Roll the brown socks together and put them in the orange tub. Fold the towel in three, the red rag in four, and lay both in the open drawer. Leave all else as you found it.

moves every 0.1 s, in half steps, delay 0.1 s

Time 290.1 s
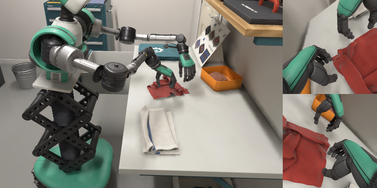C531 R536663547504600500599496512044t515517624i521576625m504576625r487577622l473579609e475611465 L564663570499600499469500595042t515482625i521425625m504424625r487424621l472422609e481619622

L511506478
R496500500
hold
hold
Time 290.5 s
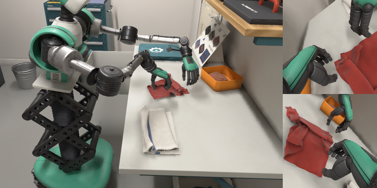C531 R529665545504600501597496525044t515517624i521576625m504576625r487577622l473579609e471611458 L567665563500600500471500596042t515482625i521425625m504424625r487424621l472422609e484615610

hold
R500498498500498500500
hold
hold
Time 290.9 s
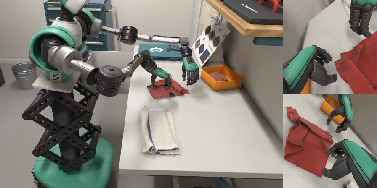C531 R529665544504600501596496526044t515517624i521576625m504576625r487577622l473579609e471611458 L568665563500600500471500596042t515482625i521425625m504424625r487424621l472422609e484615610

hold
hold
R502524500 L498522500500492500500
R504546500e500516506 L494544502502486500500
R502554502e500518506 L494554504502486502500
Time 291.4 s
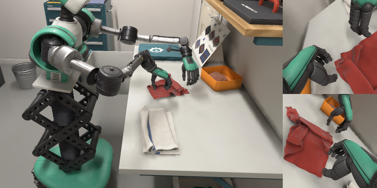C531 R530666544504600501596496526044t515517624i521576625m504576625r487577622l473579609e471612458 L567667563500600500469500595042t515482625i521425625m504424625r487424621l472422609e484616611

R502544500 L498544502502492500500
R500534500 L498534500500496500500
R500528500 L498526500
R498516500 L498514500
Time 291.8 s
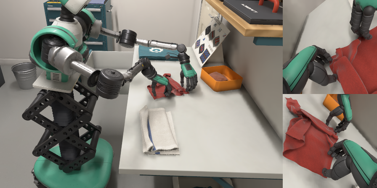C531 R530676544503600501596496526044t515517624i521576625m504576625r487577622l473579609e471615459 L567676564499600502463498593042t515482625i521425625m504424625r487424621l472422609e482621612

hold
Li501499500
hold
Rt501502500i500497500m500498500r500497500l500498500
Rt501505500i500495500m500495500r500495500l500495500
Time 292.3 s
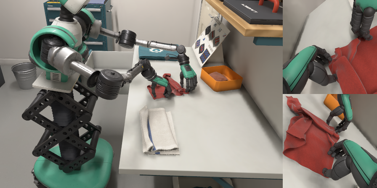C531 R530677544503600501596496526044t514518624i521576625m504576625r487577622l473579609e470616459 L567677564500600501463499593042t515482625i521425625m504425625r487424621l472422609e482622612

Rr500495500
Ri500495500m500495500r500495500l500495500 Li501499501
Rt500504500i500495500m500496500r500495500l500495500
Ri500495500m500496500r500495500l500495500
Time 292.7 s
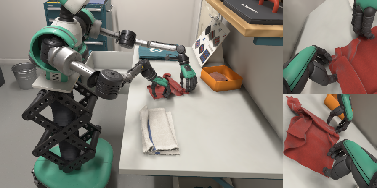C531 R530677544503600501596497526036t515520624i521571625m504571625r487571622l473574609e470616459 L567677564500600501462500593042t515482625i521425625m504425625r487424621l472422609e482622612

Rt500504500i500495500m500495500r500495500l500495500
Rt501504500i500495500r500495500l500495500 Li500498500
Rt501505500i500495500m500495500r500495500l500495500
Ri500495500m500495500r500495500l500495500
